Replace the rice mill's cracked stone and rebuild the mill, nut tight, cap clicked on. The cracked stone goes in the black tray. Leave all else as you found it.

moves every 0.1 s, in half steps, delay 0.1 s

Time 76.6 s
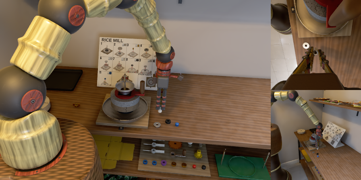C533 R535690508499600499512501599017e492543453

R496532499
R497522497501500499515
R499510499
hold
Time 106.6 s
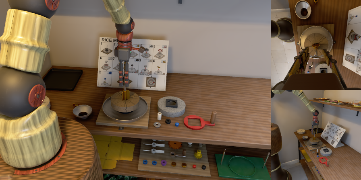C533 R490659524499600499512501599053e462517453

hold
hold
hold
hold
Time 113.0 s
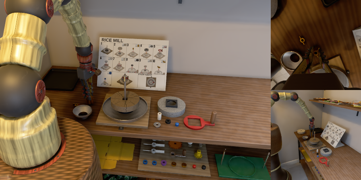C533 R440694541499600500552500585017e437543474

hold
hold
hold
hold
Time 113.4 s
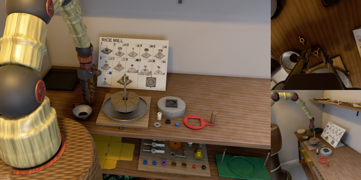C533 R440694541499600500552500585047e437543474

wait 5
R501496499
hold
hold
hold
R500474497
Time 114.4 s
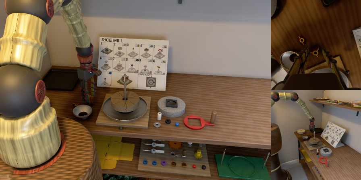C533 R441694541499600500552500585053e437543474

R501450496
R504420496501500499500
R504414490501500499500
R503438494501500499500
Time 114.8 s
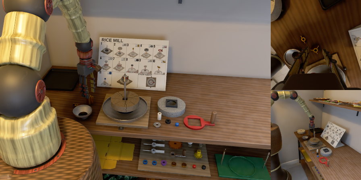C533 R441683541500600501552499585053e437533469

R501476496
hold
hold
hold
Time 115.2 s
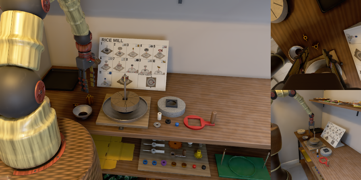C533 R441678540500600501552499585053e437531469

hold
hold
hold
R500496497500500500503
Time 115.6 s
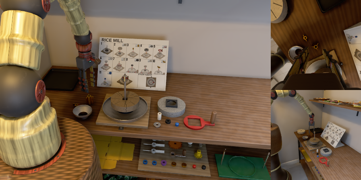C533 R441678540500600501552499585053e437531468

R511476483508498500500
R525446460518496498500
R540438436525494497500
R548456421530494495500
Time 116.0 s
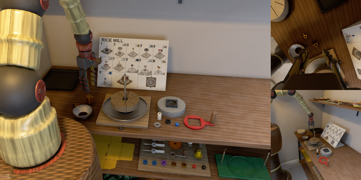C533 R445671536501600510550491586054e439519458

R541482434525494494500
R529496458518496495500
R518502476513496495500
R514502477511498497500
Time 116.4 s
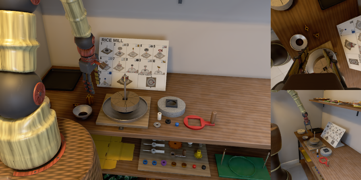C533 R452668523504596527546474585056e442513449

R516498471510498496500
R520494464511498494500
R531496447520496491500
R544498434527494487500
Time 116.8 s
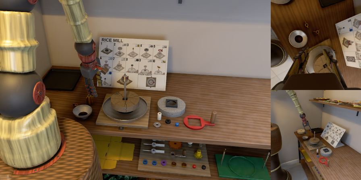C533 R456668518507593535544465583056e443511442

R549502425531494482500
R551502430532496481500
R547506434531498480500
R545506441529500478500
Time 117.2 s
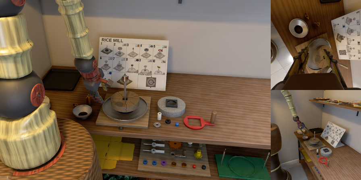C533 R466669503515582556535443574056e447514433

R541510448529502478500
R539514457529504478500
R535522472531504480500
R529528489532504481500
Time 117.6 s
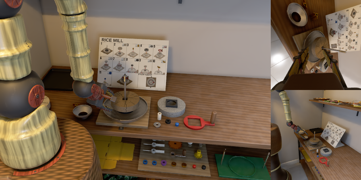C533 R474672493527565571526424560056e452525433

R521536509529502484500
R515538522529502487500
R509530520524500490500
R504520510515500493500
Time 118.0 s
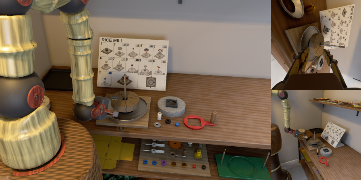C533 R479679496534546582518411542056e456546439

R503506506
R500502500
Re527510587
Re529512586
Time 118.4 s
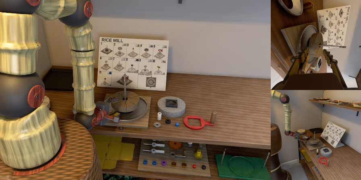C533 R479681497535541584515409538056e456549440

hold
Re529510586
Re529510586
Re529510586
Re529510586
Re529510586
Re529510586
Re529510586
Re529510586
Re529510586
Re529510586
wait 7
R504508507
